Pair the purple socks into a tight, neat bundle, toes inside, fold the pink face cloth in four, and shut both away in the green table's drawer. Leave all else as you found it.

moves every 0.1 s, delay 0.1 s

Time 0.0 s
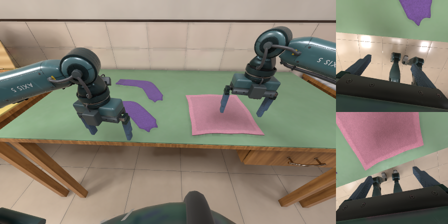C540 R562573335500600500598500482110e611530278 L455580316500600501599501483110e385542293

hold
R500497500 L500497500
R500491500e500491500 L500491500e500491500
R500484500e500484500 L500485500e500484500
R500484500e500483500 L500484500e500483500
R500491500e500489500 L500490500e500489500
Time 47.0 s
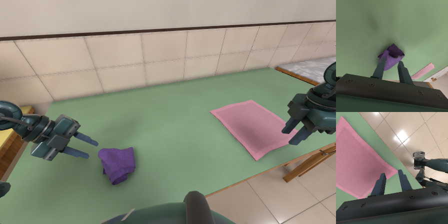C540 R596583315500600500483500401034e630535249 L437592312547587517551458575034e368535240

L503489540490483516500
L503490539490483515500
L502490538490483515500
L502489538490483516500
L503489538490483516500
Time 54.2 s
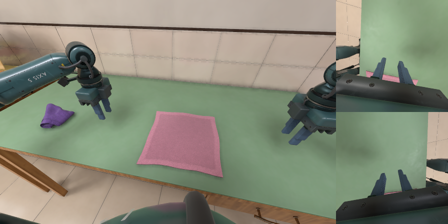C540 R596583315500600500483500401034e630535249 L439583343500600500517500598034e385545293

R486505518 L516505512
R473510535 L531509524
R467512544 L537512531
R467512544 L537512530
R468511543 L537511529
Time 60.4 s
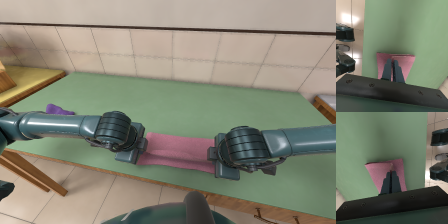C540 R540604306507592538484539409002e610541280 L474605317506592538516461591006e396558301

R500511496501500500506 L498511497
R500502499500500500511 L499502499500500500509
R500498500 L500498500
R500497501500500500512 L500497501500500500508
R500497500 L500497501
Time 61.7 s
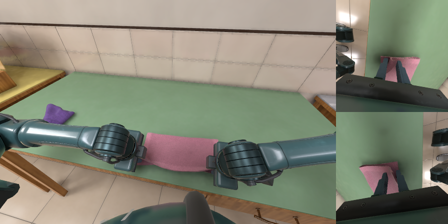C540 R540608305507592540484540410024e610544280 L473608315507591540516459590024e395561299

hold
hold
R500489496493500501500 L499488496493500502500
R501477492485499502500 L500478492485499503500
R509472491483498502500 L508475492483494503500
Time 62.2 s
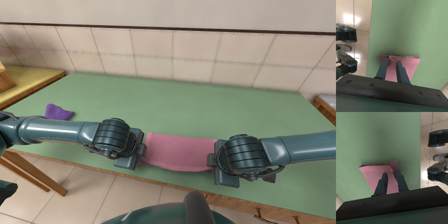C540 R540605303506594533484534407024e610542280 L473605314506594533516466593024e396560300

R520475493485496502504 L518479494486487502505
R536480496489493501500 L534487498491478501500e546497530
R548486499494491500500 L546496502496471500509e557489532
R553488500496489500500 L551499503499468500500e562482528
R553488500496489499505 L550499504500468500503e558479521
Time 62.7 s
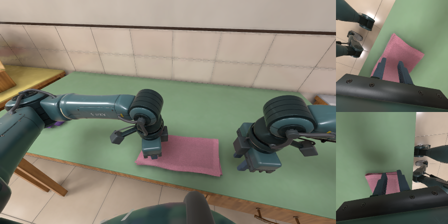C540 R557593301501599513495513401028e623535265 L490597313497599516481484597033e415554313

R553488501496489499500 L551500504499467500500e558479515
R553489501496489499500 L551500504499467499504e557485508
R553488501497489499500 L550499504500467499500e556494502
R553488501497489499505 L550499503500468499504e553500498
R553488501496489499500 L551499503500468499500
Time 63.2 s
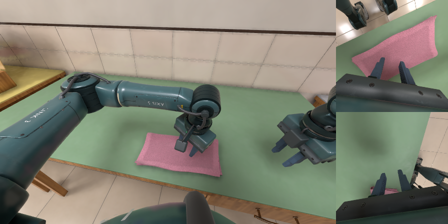C540 R586587301500600507515507401037e633536241 L518597315489599510428485568043e447546320

R553488500496489499500 L552499504500467499503
R553488500496489499500 L552499504499467499500
R550489500496490499500 L549500503499470499500
R531493501498494499500 L529500502500482500500
R510497501500497499503 L509500501
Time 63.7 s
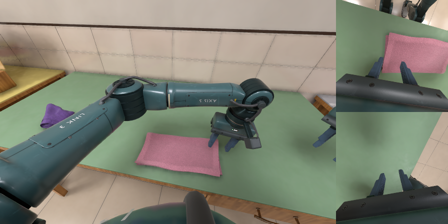C540 R614581301499600500533500406038e635537230 L544597317486599502403486518047e475546314

R500499500500499499500 L500500501501499499500
R499500500
hold
hold
hold
hold
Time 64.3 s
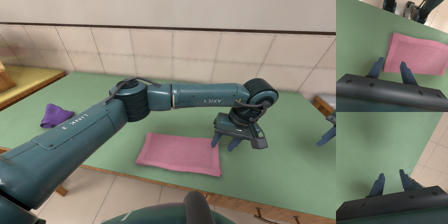C540 R614580301500600500534500406041e635537230 L545596317486599502402486516047e478546313

L498515501
L496529500
L497531500
L498525499
L499519499
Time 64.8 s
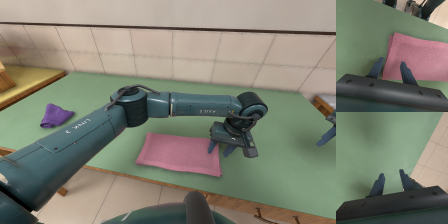C540 R614580301500600500534500406041e635537230 L544607317486599502402486516047e477551313

L500515500
L500508500
L500502500500500500491
L498500501500500501500
L496500501500500502483
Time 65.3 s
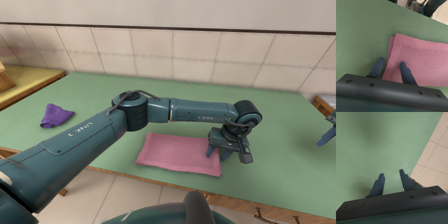C540 R614580301500600500534500406041e635537230 L543612317486599502402486516041e477554313

L496500501500500503500
L496500501501500503490
L495501501501500503500
L495501500501500503490
L495501501500500504500
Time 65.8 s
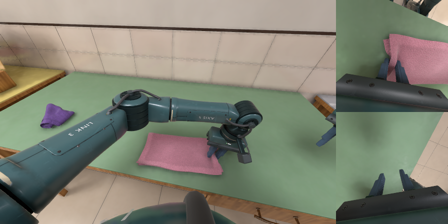C540 R614580301500600500534500406041e635537230 L541612318481598503403480516015e477553313

L496500501500500503494
L496501501500500503494
L495501501501500503495
L496501500500500502495
L498502500500500501495
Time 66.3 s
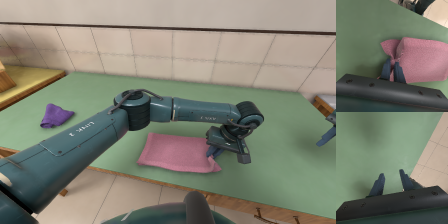C540 R614580301500600500534500406041e635537230 L539612318475597504405475516010e478552312

hold
hold
hold
L493485502499500498500
L485469503499500497500e478481512
L479464504499500495500e470474514
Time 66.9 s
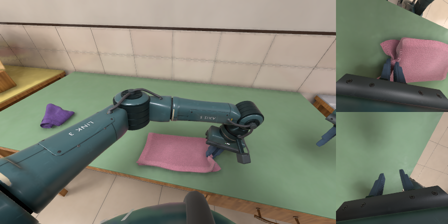C540 R614580301500600500534500406041e635537230 L537609318476597504404475516009e476551313

L475467504498500494500e463478514
Re500502499 L471472505498500492500
L468476505498500490500
L466480506498500489500
L464488506497500488500
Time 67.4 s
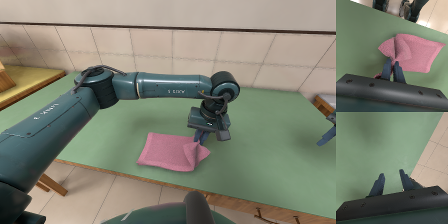C540 R614580301500600500534500406041e635537230 L523592321490599502402490516009e454541320

L462493507497500487500
L462496507497500486500
L463501506497500485500e439518485
L463506506497500484500e440525478
L464510506497500483500e439522471
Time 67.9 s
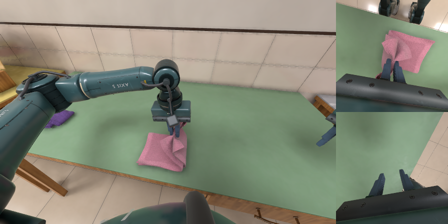C540 R614580301500600500534500406041e635537230 L503589324515599498403516516008e421546317

L465513506497500482500e442518465
L468518506496500482500
L471522506496499482500
L478523505497499485500
L484522503498500489500
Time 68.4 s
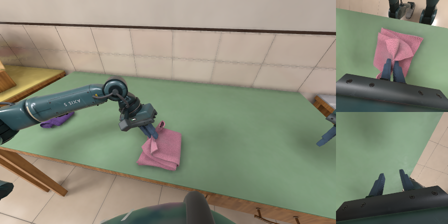C540 R614580301500600500534500406041e635537230 L485597327547588492413548514008e392557298

L490521502499500493500
L494519501499500495510
L496511500
L497502500500500499507
L498498500
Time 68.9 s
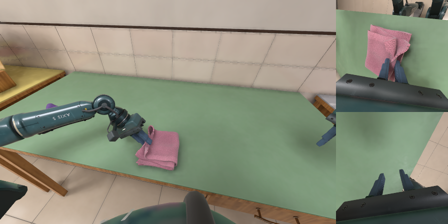C540 R614580301500600500534500406041e635537230 L479607328558581490420559513018e386560290

L498497500500500500510
L498497501
L499497501
hold
hold
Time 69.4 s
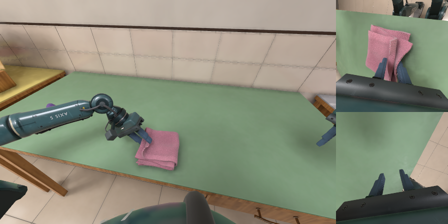C540 R614580301500600500534500406041e635537230 L478606328558581490421559513028e385560289

hold
L491488501503499505500
L481478504505498509505
L469477508506497510500
L459482512506497510515
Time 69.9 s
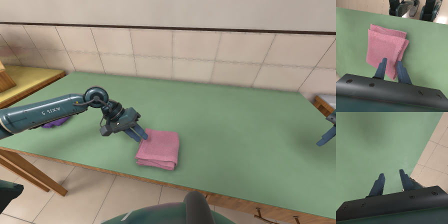C540 R614580301500600500534500406041e635537230 L473600329552586496416552514028e384556289

L450489515505498509500
L444494518505499507524
L441496519505498507500
L441496519504498507525
L442496519504498508500
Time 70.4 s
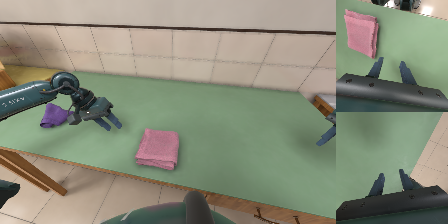C540 R614580301500600500534500406041e635537230 L444595337538592506408537515050e376549278

L441496519505498508517
L441496519505498507500
L440496519504498507511
L442496519504498508500
L442496519505498508510
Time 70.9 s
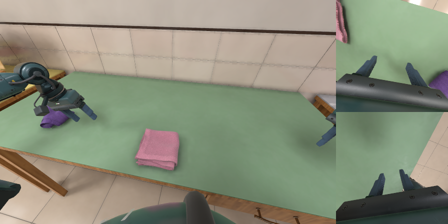C540 R614580301500600500534500406041e635537230 L411592347525596514404523514082e372545269

L441495520505498508500
L440495520505498508510
L441495519505498507500
L441495519505498507511
L441494520505498508500e504500512
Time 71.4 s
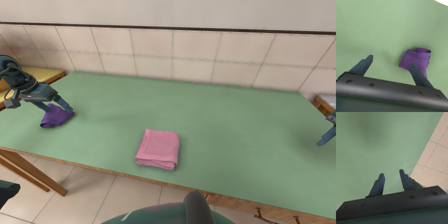C540 R614580301500600500534500406041e635537230 L379589357511597523401509512104e372544269

L446495519504498508500e506499515
L466497512503499505500
L489499505
hold
hold
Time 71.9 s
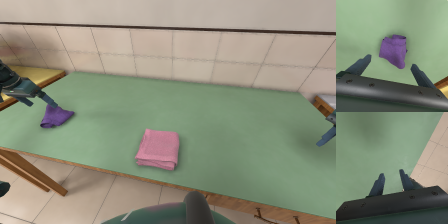C540 R614580301500600500534500406041e635537230 L360588362503596528401500510110e374544274

hold
hold
L499514500498500500500
L498528500496500501500
L498532501496500501500
L499527503498500500500
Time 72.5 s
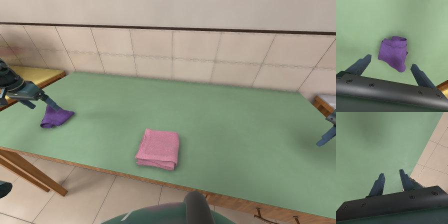C540 R614580301500600500534500406041e635537230 L360594363503597525400500510110e375546276

L500525504
L500524505
L500520505
L499517504
L499515503
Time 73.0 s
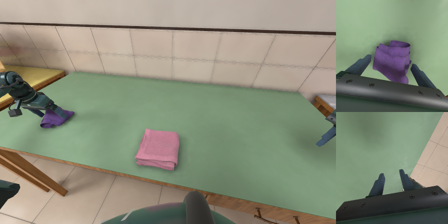C540 R614580301500600500534500406041e635537230 L360607365503597523401500510110e377550279

L500513503
L499507502
hold
L500501500
L500501500500500500460
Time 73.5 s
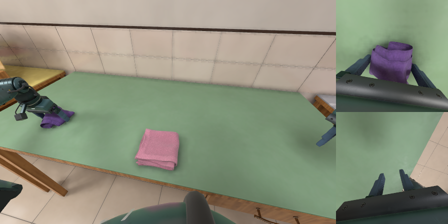C540 R614580301500600500534500406041e635537230 L359612366502597523401500510110e378551281

L500501500500500500460
L501501500500500500460
L501500500500500500490
L500500500500500500490
L500500500500500499490
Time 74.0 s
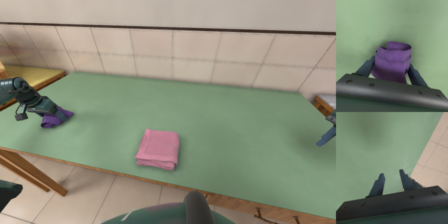C540 R614580301500600500534500406041e635537230 L359612366502597523401499510086e378551281

L500500500500500499490
L500501500500500500490
L500501500500500500490
L500501500500500500490
L500501500499500500490
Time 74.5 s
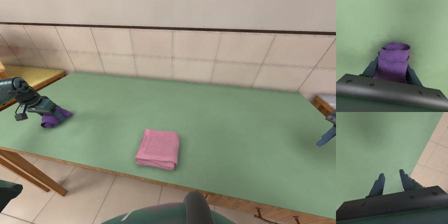C540 R614580301500600500534500406041e635537230 L359612366502597524400500510062e378551281

L500500500499500500490
L500500500500500500490
L500501500500500500490
L500501500500500500490
L500500500500500500490
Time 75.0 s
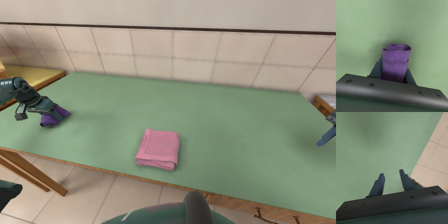C540 R614580301500600500534500406041e635537230 L359612366502597523400500510038e378551282

L500500500500500499490
L500501500500500499490
L500501501500500500490
L500501500500500500490
L500501500500500500490
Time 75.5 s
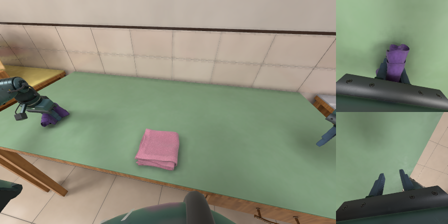C540 R614580301500600500534500406041e635537230 L359612366503597523400500510022e378551282

L500501500500500500490
L500501500500500500490
L500501500500500500490
L500501500500500500490
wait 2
L500483501
L500465501
L501457500500500501500
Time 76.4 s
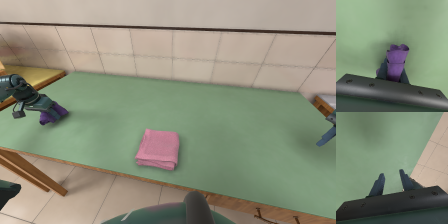C540 R614580301500600500534500406041e635537230 L359607366503597523401501510020e378551281

L504458499
L514462496499503501500
L527467493498506501500
L540477489498508501500
L548488487497510501500
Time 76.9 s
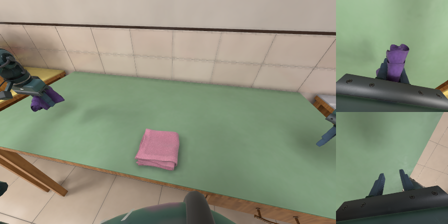C540 R614580301500600500534500406041e635537230 L368587364502598522401499516020e376545279

L552494486497511501500
L552495485497511501500
L552495485497511501500
L553495485496511501500
L554495485496512501500e505498511
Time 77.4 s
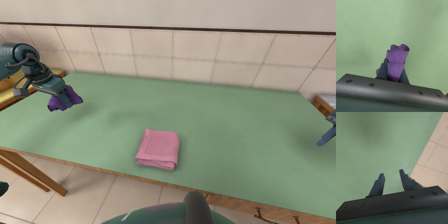C540 R614580301500600500534500406041e635537230 L396583356503599516406498534020e375545277

L552494486497512501500
L552494486497511501500
L552495485497511501500
L552494485497512501500
L552494486497512501500
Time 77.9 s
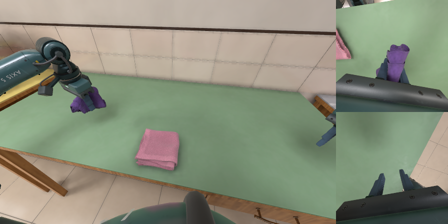C540 R614580301500600500534500406041e635537230 L424580349503599510415498552020e379545284

L552494486497511502500
L551495485497511502500
L551495485496511501500e525497527
L551494486496511501500e529490528
L552494486497512501500e531484527
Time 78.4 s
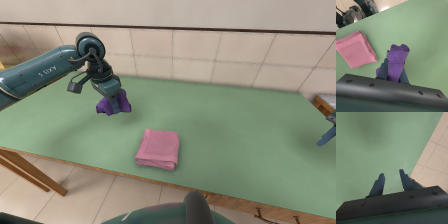C540 R614580301500600500534500406041e635536230 L452577341501600503427499568020e391545299

Re500499500 L548494486497511501500e530483523
L529497491
L509499497500503500500
L500500500
hold
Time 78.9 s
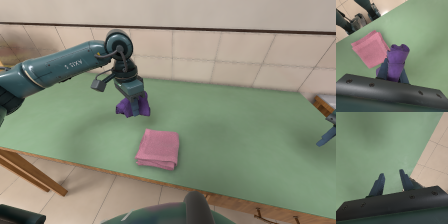C540 R614580301500600500534500406041e635537230 L469575337500600500436500576020e403539308

hold
hold
B500500499
B499499497
B497498494
B496497491
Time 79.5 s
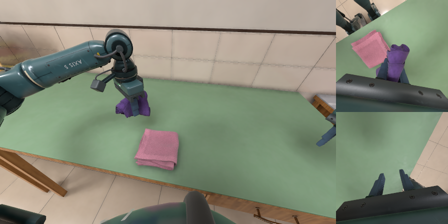C540 R614580301500600500534500406041e635537230 L469575337500600500436500576020e402539308

B495497489
B495496487
B494495486
B493495485
B493495484
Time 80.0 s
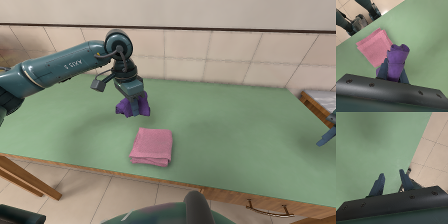C540 R614580301500600500534500406041e634537231 L469575337500600500436500576020e402539308

B493495483
B493495483
B493495484
B494496485
B494496487
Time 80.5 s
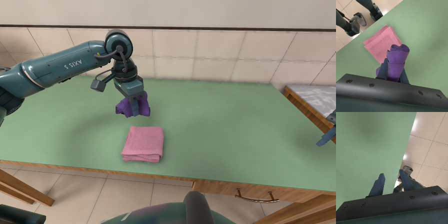C540 R614580301500600500534500406041e635537231 L469575337500600500436500576020e402540308

B495496489
L500500500 B496497491
B497498493
B498499495
B499499497
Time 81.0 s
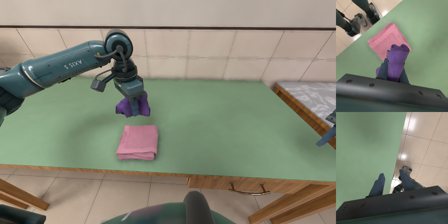C540 R614580301500600500534500406041e635537230 L469575337500600500436500576019e402539308

B496497490
B490493476
B482488459
B475483445
B471481436
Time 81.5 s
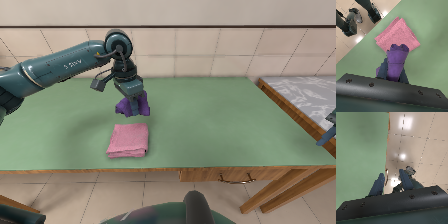C541 R614580301500600500534500406041e634537234 L469575337500600500436500576019e400540307

L500499499500501500500 B470481433
B472482437
B476484444
B482487457
B488492472
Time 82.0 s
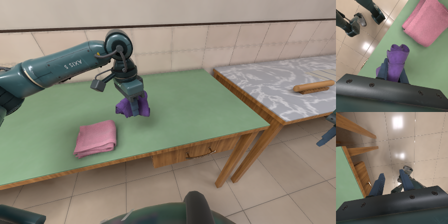C540 R614580301500600500534500406041e634537234 L468575337500600500436500577019e400540308

B495497489
L499501501
hold
hold
hold
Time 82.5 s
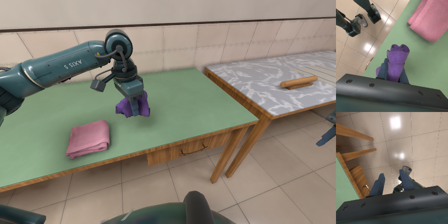C540 R614580301500600500534500406041e635537230 L469575337500600500436500577019e403540308

hold
hold
R480515506506500504500
R461529513513499507500
R453535515515499508500
R452534515515499509500
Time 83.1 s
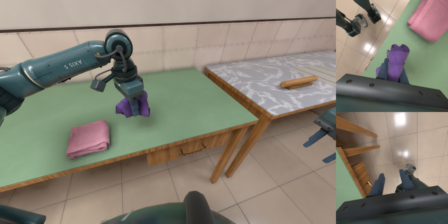C540 R606586304495600509535510407041e635538229 L469575337500600500436500577019e402540308

R452534515515499509500
R452534515516499509500
R452533514516498509500
R453533514515498509503e498510516
R453533515515499509500
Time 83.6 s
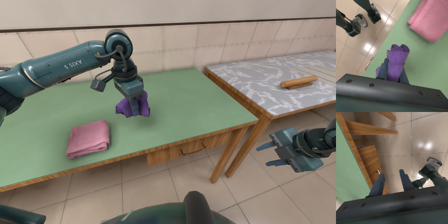C540 R581605312480591535533540414041e635543232 L469575337500600500436500577019e402540308

R453532515516499509500
R453532514516499510500
R454530513515499509500
R464522509511499507500
R477514506507499505500
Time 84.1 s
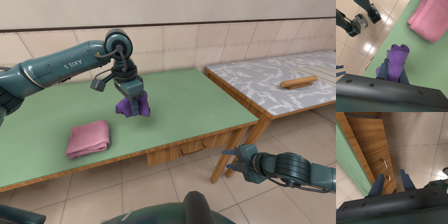C540 R557622320466574558526566430044e631556245 L469575337500600500436500577019e402539308

R485510505505500503500
R484510504505500503500e492523500
R484510505506499503500e489536490
R485510505506499503503e485546480
R485511505505500503500e479553473
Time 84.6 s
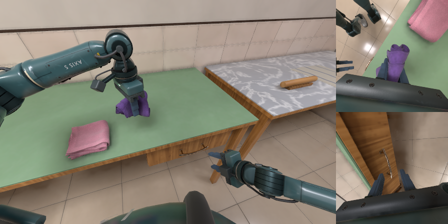C540 R546629323460565565522576438044e626571245 L469575337500600500436500577019e402540308

R482512506506500503500e471555470
R482513506507501503500e466552470
R483513506507501503500e463544473
R485512505506500503500e466535478
R491507503e479519487
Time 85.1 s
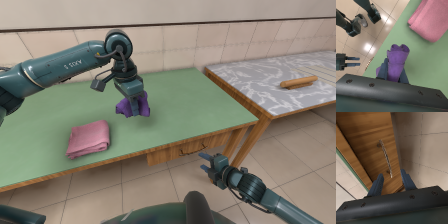C540 R536636326457555572517583447047e610597231 L469575337500600500436500577019e402540308

R497502501501500501500e493506496
R499500500e499501499
hold
hold
hold
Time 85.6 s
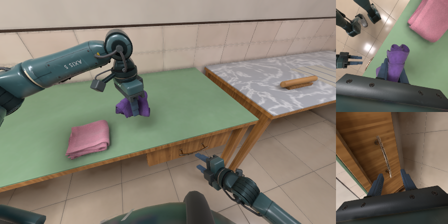C540 R534638327455552573516585449047e605602227 L469575337500600500436500577019e402540308

hold
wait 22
R496504514500500500494e489507508
R491508527e477514516
R490509529e476514518
R492510525500500500495
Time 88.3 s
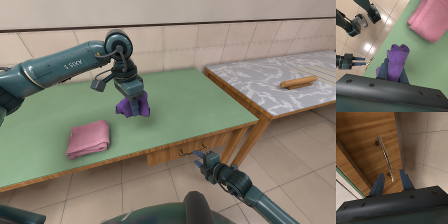C540 R531640334455552573516585449041e600605231 L469575337500600500436500577019e402540308

R493510521
R494509518
R497506511
hold
R500500500
